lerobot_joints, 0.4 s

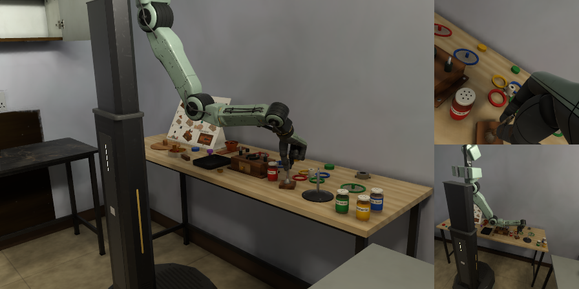R joints 71 25 71 37 -91 -73, 377 -463 908, -1 10 -99, 99 11 0, 0, tips 19 42 148, 22 65 150, 8 52 81, -13 49 72. Torso joints 775. Base. Camera -721 -1520 1391, 56 79 -25, 81 -59 -3
{"j1.pos": 71.0, "j2.pos": 24.9, "j3.pos": 70.8, "j4.pos": 37.4, "j5.pos": -91.5, "j6.pos": -72.7, "grip.pos": 0, "thumb_x.pos": 18.6, "thumb_y.pos": 42.2, "thumb_z.pos": 148.3, "index_x.pos": 21.9, "index_y.pos": 64.8, "index_z.pos": 150.4, "middle_x.pos": 8.3, "middle_y.pos": 52.2, "middle_z.pos": 80.9, "ring_x.pos": -13.4, "ring_y.pos": 49.1, "ring_z.pos": 72.2, "t1.pos": 775.4, "forward.pos": 0.0, "left.pos": 0.0, "turn_left.pos": 0.0}

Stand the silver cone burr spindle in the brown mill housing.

{"j1.pos": 71.0, "j2.pos": 24.9, "j3.pos": 72.1, "j4.pos": 37.4, "j5.pos": -92.5, "j6.pos": -71.9, "grip.pos": 0, "thumb_x.pos": 22.6, "thumb_y.pos": 60.1, "thumb_z.pos": 142.3, "index_x.pos": 25.3, "index_y.pos": 46.5, "index_z.pos": 143.1, "middle_x.pos": 8.3, "middle_y.pos": 53.2, "middle_z.pos": 76.6, "ring_x.pos": -13.5, "ring_y.pos": 50.6, "ring_z.pos": 68.2, "t1.pos": 775.5, "forward.pos": 0.0, "left.pos": 0.0, "turn_left.pos": 0.0}
